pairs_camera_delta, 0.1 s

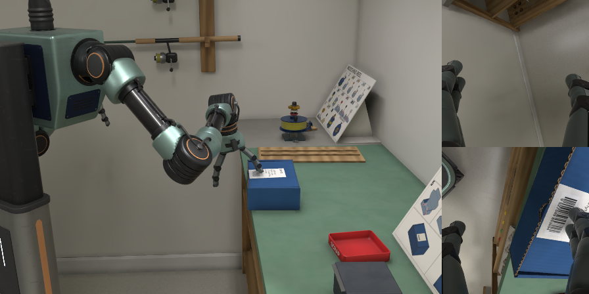R 52 89 1599, 20 91 36, 93 -30 23, 126, tips 0 -75 145, 12 74 146, -12 74 146. L -414 -151 1968, 44 62 65, -25 78 -58, 126, tips 0 75 145, 12 -74 146, -12 -74 146. Base. Camera 664, -2 -95 -31

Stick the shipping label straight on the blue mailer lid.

R: position x=+0 y=+6 z=+2 rotation rx=+0.0 ry=+0.0 rz=+0.1 thumb thumb_x=+0 thumb_y=+0 thumb_z=+0 index index_x=+0 index_y=-1 index_z=+1 middle middle_x=+0 middle_y=+0 middle_z=+0 | L: position x=+0 y=+0 z=+0 thumb thumb_x=+0 thumb_y=+0 thumb_z=+0 index index_x=+0 index_y=+0 index_z=+0 middle middle_x=+0 middle_y=+0 middle_z=+0 | base forward=+0 left=+0 turn_left=+0.0
